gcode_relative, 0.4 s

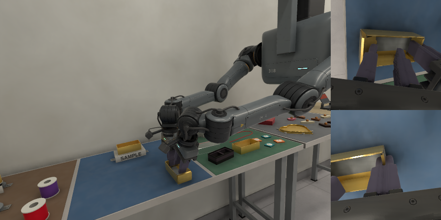R 663 -89 26, 4 -3 -100, -1 -100 3, 3. L 665 -3 52, 4 -42 -91, -1 -91 42, 29. Base. Camera 901 519 377, -35 -92 -19, -92 38 -10

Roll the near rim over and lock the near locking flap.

T1 G91 G1 X0.0 Y0.0 Z0.0 A0.0 B0.0 C0.0 S0.2
T2 G91 G1 X0.0 Y-0.2 Z-1.4 A0.5 B-0.2 C0.0 S29.5
